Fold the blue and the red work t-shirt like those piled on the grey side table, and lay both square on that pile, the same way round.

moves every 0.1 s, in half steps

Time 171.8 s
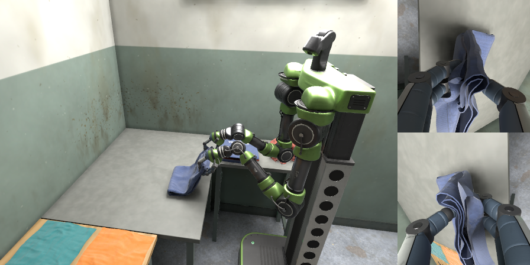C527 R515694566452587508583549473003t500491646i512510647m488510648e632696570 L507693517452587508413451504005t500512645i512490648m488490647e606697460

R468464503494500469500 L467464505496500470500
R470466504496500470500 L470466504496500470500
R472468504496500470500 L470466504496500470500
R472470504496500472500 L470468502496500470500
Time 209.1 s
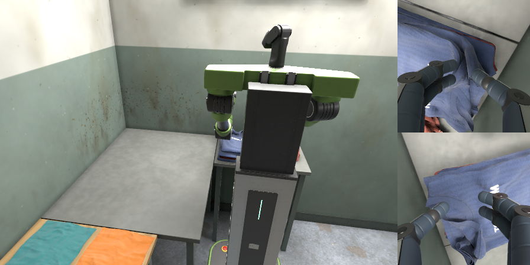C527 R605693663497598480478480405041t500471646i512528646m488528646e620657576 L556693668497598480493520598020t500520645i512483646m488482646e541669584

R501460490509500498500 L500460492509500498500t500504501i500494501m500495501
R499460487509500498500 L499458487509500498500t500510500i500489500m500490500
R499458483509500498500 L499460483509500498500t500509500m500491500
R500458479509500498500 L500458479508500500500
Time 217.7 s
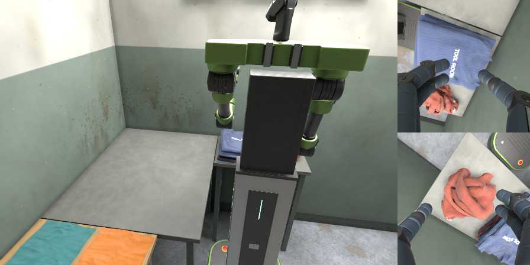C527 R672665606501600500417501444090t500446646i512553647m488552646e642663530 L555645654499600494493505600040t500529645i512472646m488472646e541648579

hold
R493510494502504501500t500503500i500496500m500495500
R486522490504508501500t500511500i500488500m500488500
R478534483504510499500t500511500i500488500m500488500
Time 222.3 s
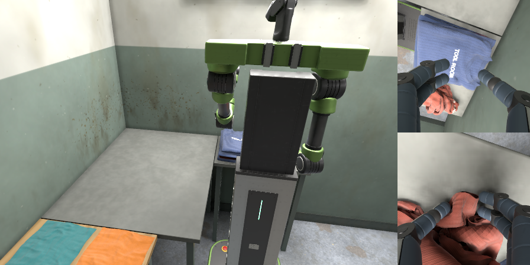C527 R648730597503598521402507480037t500473645i512529646m488526646e636667496 L555645655499600494493505600040t500529645i512472646m488472646e541647579

Rt500505500i500496500m500496500
Rt500505500i500496500m500496500
Rt500505500i500496500m500496500
Rt500505500i500496500m500496500
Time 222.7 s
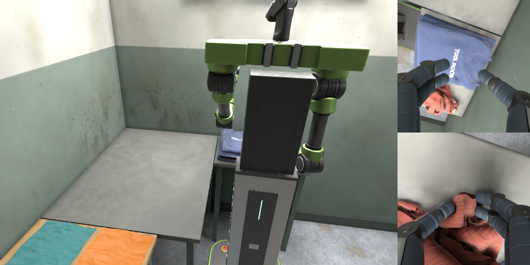C527 R648730597503598521402507480027t500479646i512524646m488522646e636667496 L555645654499600494493505600040t500529645i512472646m488472646e541647579

Rt500505500i500496500m500496500
Rt500505500i500496500m500496500
R499498498t500505500i500496500m500496500
Rt500505500i500496500m500496500
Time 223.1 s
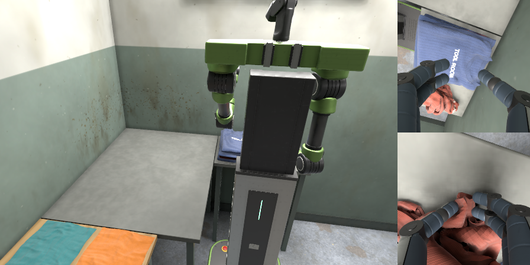C527 R648730597503598521402507480017t500485646i512520646m488517646e636667496 L555645654499600494493505600040t500529645i512472646m488472646e541647579

Rt500505500i500496500m500496500
Rt500505500i500496500m500496500
Rt500505500i500496500m500495500
Rt500506500i500496500m500495500
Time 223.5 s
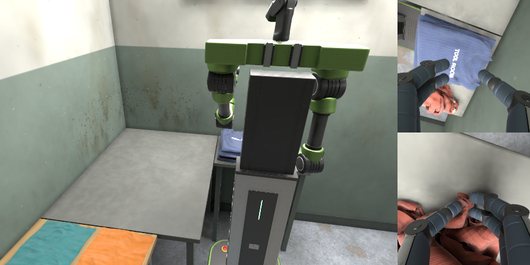C527 R648730597503598521402507480008t500490646i512516646m488513647e636667496 L555645654499600494493505600040t500529645i512472646m488472646e541647579

Rt500506499i500496500m500495500
Rt500507499i500495500m500494500
Rt500507499i500495500m500494499
Rt500504499i500495500m500493499
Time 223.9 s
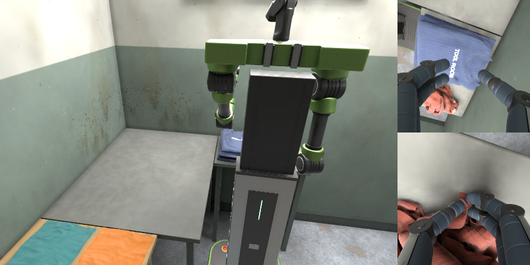C527 R648730597503598521402507480001t500493647i512512647m488511648e636667496 L555645654499600494493505600040t500529645i512472646m488472646e541647579

Rt500501499i500494500m500492499
Ri500494499m500496498
Ri500493499
Ri500493499m500498498
Ri500493499
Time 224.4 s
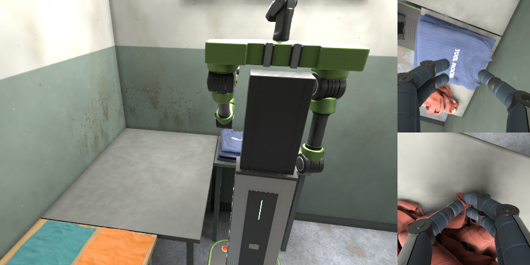C527 R648730597503598521402507480001t500491647i512508648m488509647e636667496 L555645654499600494493505600040t500529645i512472646m488472646e541647579

R501492496i500492499
R502484492t500510496i500493497m500494498
R503474488502500501500t500522489i500484492m500485493
R504464487t500531480i500476486m500477488
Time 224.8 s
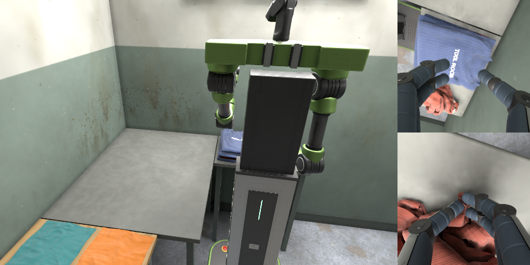C527 R648727596503598521402507480000t500493646i512506648m488508647e636666495 L555645655499600494493505600040t500529645i512472646m488472646e541647579

R502458484t500532478i500474484m500475486
R502450484502500499500i500475485m500476487
R503446482504500499500
R504444480t500529480
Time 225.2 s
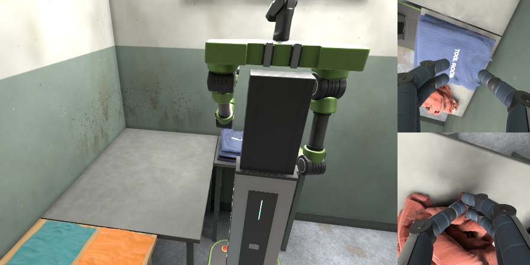C527 R649720594503597522402508480000t500495645i512505647m488507646e637666492 L555645654499600494493505600040t500529645i512472646m488472646e541647579

R505442481
R505440481502500499500
R505442481
R504444480504500499500
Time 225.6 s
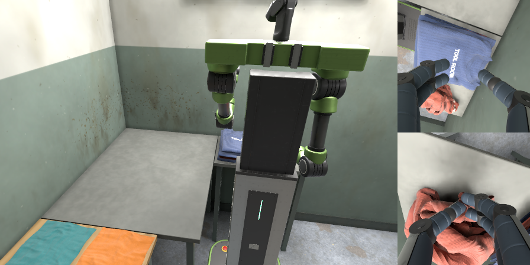C527 R650711591504597524402509480000t500495645i512505647m488507646e637666489 L555645654499600494493505600040t500529645i512472646m488472646e541647579

R503448482
R502454484
R502460486
R501468488
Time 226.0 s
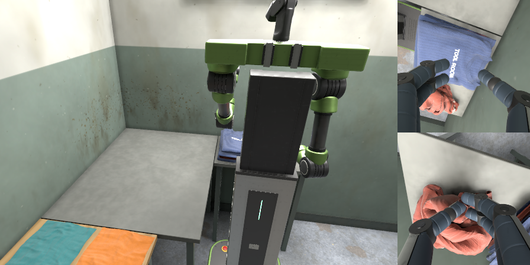C527 R650704589504597525402509480000t500495645i512505647m488507646e637665486 L555645654499600494493505600040t500529645i512472646m488472646e541647579

R502478492
R502488494
hold
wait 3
R499498498502500501500
